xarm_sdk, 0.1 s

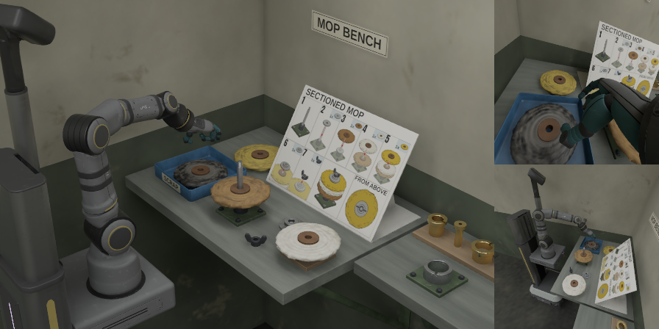R 456 171 137, 22 38 -90, 87 -50 1, 37, tips 13 5 95, 13 73 96, 5 36 61. Base. Camera -678 -1549 1180, 53 70 -48, 79 -61 -2
arm.set_servo_cartesian([456.1, 170.8, 136.7, 179.6, -25.9, 60.4])
arm.set_gripper_position(391)
arm.move_thumb(12.9, 5.2, 95.4)
arm.move_index(12.5, 73.3, 96.2)
arm.move_middle(5.2, 36.4, 61.0)
base.move(0.0, 0.0, 0.0)

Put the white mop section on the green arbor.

arm.set_servo_cartesian([443.1, 115.5, 172.6, 179.8, -25.9, 60.6])
arm.set_gripper_position(395)
arm.move_thumb(12.8, 5.2, 95.5)
arm.move_index(12.5, 73.4, 96.2)
arm.move_middle(5.2, 36.3, 61.8)
base.move(0.0, 0.1, 0.0)
